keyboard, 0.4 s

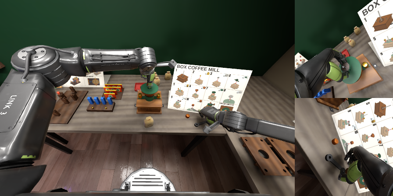R 350 529 314, 30 95 11, -33 0 94, 16, tips 17 25 107, 17 69 108, 6 44 74, -10 40 66, -21 39 60. L 14 357 450, 0 100 1, -2 1 -100, 29, tips 15 -25 124, 24 -68 125, 6 -69 125, -10 -43 56, -22 -41 51. Base. Head 0 47. Camera 558, 0 73 69, 100 0 0

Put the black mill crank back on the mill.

R> f8 s1 x1 L> x15
